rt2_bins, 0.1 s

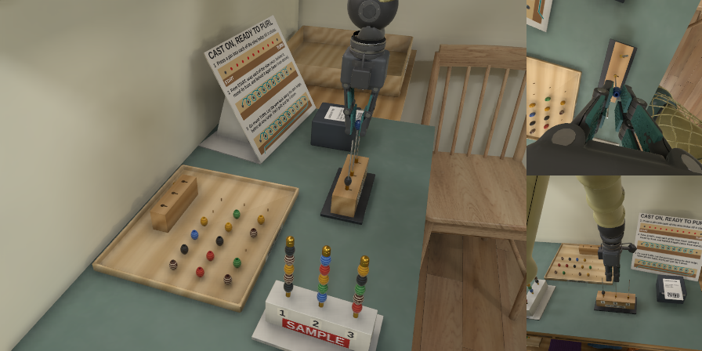R 632 -326 995, 0 -1 -100, -100 -9 0, 15. Base. Camera 454 513 1443, 35 -75 -57, -91 -42 0

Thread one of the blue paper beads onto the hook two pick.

0 128 128 120 128 128 128 234 128 128 128
